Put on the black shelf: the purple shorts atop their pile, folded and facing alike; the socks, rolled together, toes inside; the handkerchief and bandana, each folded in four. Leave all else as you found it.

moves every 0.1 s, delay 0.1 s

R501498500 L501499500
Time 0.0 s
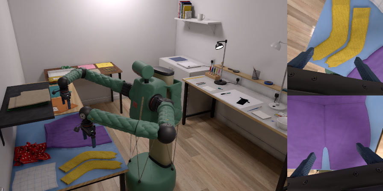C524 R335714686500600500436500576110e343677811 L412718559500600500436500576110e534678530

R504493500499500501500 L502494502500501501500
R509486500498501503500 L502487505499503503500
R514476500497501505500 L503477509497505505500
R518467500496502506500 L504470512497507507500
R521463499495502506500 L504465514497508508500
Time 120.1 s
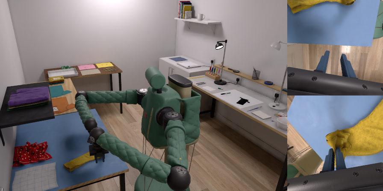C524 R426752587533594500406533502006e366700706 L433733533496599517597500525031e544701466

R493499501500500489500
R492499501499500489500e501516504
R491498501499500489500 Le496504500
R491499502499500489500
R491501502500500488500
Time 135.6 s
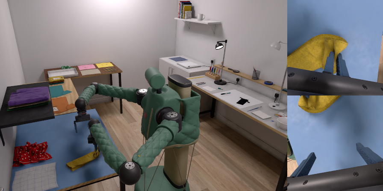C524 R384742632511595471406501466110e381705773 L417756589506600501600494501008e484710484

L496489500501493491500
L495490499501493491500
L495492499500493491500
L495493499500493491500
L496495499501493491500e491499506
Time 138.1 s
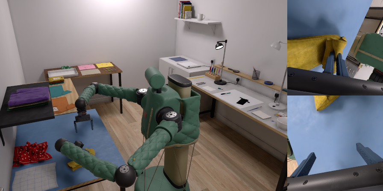C524 R384742632511595471406501466110e381704773 L401754579559564549549423541008e478720489

L498503495503496496500
L499501497
hold
L501499500500500500500
hold
hold
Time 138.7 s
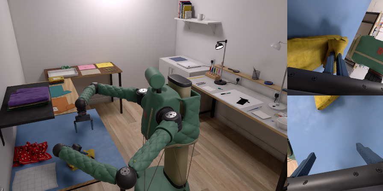C524 R384742633511595471406501466110e381704773 L399756578560559554543419540008e479723489

hold
L497500499501498499500
L493501498502496498500
L492502496502497498500
L495502496501499499506
L498501497
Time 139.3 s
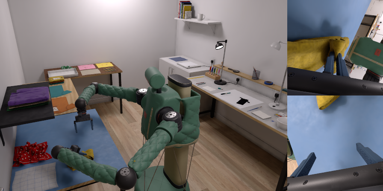C524 R384742632511595471406501466110e381704773 L397757577559556558540417540008e478724490

L500498498500500500509
hold
L501497500
L501497499
L500496498
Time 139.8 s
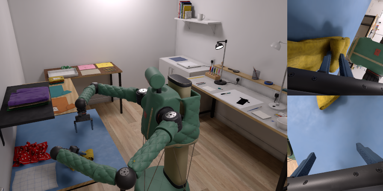C524 R384742632511595471406501466110e381704773 L396757576559556558539417540022e478725490

L496494494e493497504
L491491491500500501505e491494505
L490485489497500503500
L492482490495500506508
L496482495493500508500
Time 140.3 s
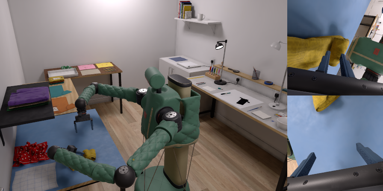C524 R384742632511595471406501466110e381704773 L392753572559558557541418541027e476721490

L500483499491500509505
L502485501490500510500
L503488501491500510504
L504492502491500510500
L504495503491501510503e500487499
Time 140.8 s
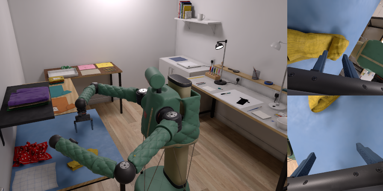C524 R384742633511595471406501466110e381704773 L391745572548575546553433553040e478712488

L505498503491502509500e499488500
L505499503492502510500e501491499
L506500504492502510500
L507500505491503510504
L507500506492503510500
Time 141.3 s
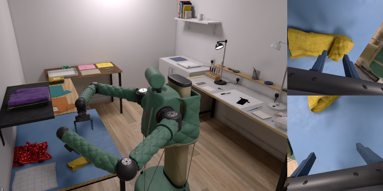C524 R384742632511595471406501466110e381704773 L394745574534589532565454560043e480705486

L508500507492503510500
L509500507492503510500
L510500508491503510505
L511500509492503510500
L511499510492502510500
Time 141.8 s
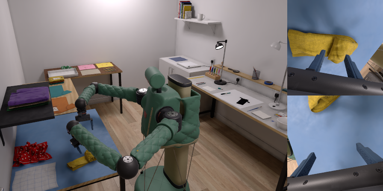C524 R384742632511595471406501466110e381704773 L397746577518597515575477562052e482701485

L512500510492502510500
L512500510492503510503e498491502
L510499509493503508500e497492502
L508498506495502506500
L505498503
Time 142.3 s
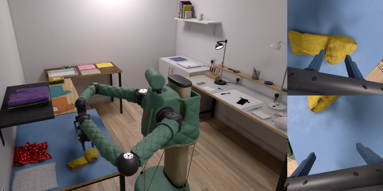C524 R384742633512595471406501466110e381705773 L403746583501600500580499560055e482696485

hold
hold
hold
L503499501500502501500
L506499502499504501500
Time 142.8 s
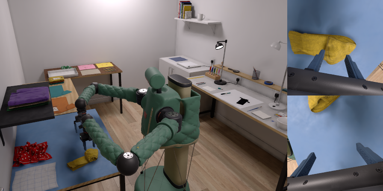C524 R384742632511595471406501466110e381705773 L404746584498600498581503559055e482696485

L509500502499506501500
L510501503499508502500
L510502503500508502500
L510503503500508502503
L509504503499509502500
